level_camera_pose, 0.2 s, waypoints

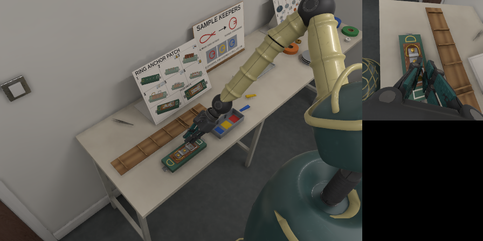R 38 1056 810, -57 80 -17, -29 0 96, 11. Camera 1943, 0 75 66, 100 0 0
R509764452443580483471500596011

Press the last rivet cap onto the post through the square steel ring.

R508767451444580479466500594000
